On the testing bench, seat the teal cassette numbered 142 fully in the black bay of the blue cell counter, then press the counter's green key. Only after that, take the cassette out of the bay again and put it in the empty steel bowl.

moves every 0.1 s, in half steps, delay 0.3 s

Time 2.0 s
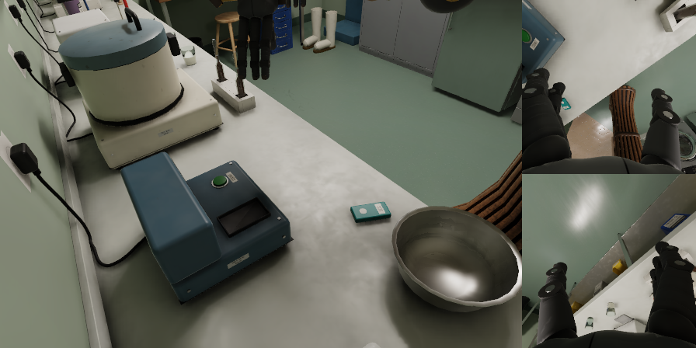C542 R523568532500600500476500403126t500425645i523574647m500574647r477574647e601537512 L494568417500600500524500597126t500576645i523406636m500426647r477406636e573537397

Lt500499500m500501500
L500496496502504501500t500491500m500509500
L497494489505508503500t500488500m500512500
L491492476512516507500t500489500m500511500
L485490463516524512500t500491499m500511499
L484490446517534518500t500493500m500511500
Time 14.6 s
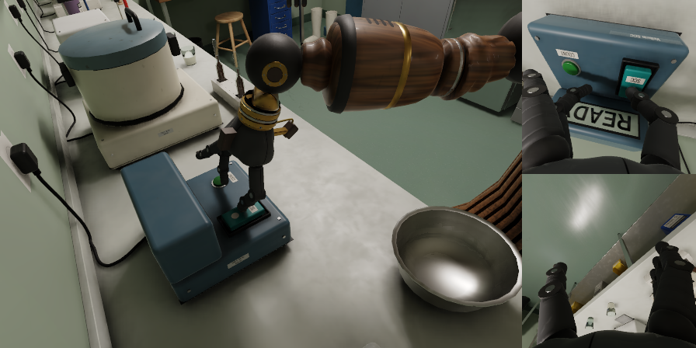C542 R523568532500600500475500403126t500425645i523574647m500574647r477574647e602537512 L477599349462592496550517415050t500534644i523403634m500467646r477403634e584549353

L502500501t500501501
L498490508
L484482527i500496496r500496496
L472478551
R501500503 L462486575i500496497r500496497
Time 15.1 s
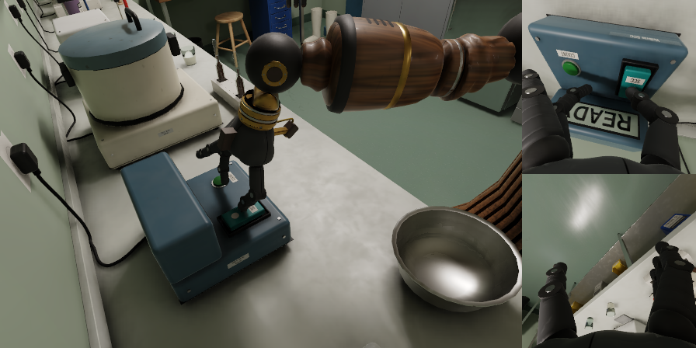C542 R523568532500600500476500403126t500425645i523574647m500574647r477574647e601537512 L476598350463593496550517415050t500535645i523401632m500467646r477401632e584549353

R500500504 L456498588t500499500i500498498r500498498
R501500503 L460510578i500496497r500496497
L468520558
L482526534i500499499r500499499
L496524511
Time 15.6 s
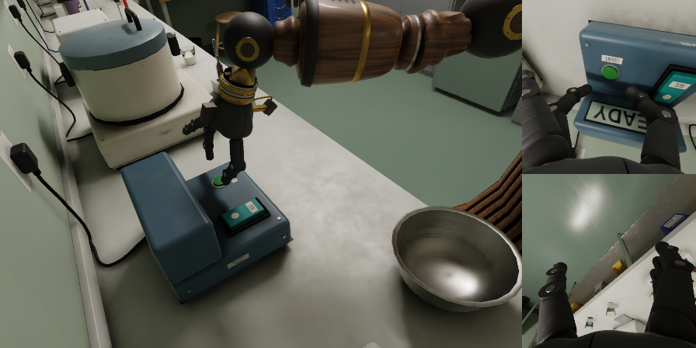C542 R523568532500600500476500403126t500425645i523574647m500574647r477574647e601537512 L466597368463593496550517415050t500535645i523398630m500467646r477398630e574542369

R504496498 L501518503i500499499r500499499
R502498501 L499512502
R500500504 L498510503
R498502503 Lt500501500
hold
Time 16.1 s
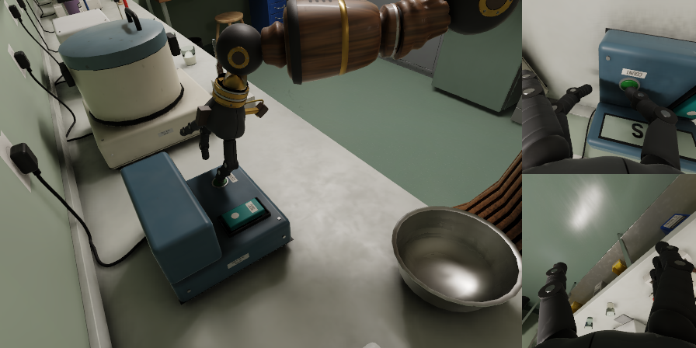C542 R523568531500600500476500403126t500425645i523574647m500574647r477574647e601537512 L464602372462592496551517415050t500534645i523399631m500467646r477399631e571537373

L501506503
L502506501
L503498499t500499500
R498498499 L506488494503498499500
R498500499 L513480482501498498500t500499500
